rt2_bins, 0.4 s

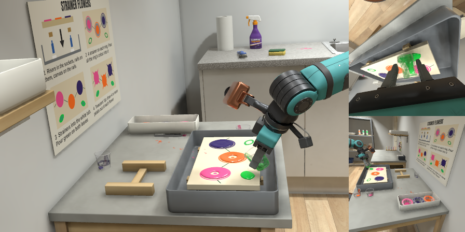R 443 16 105, 33 -38 -86, 44 87 -21, 47. Camera 543 1062 550, 10 -95 -29, -99 -8 -8

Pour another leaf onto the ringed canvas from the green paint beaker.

0 128 128 128 128 128 128 151
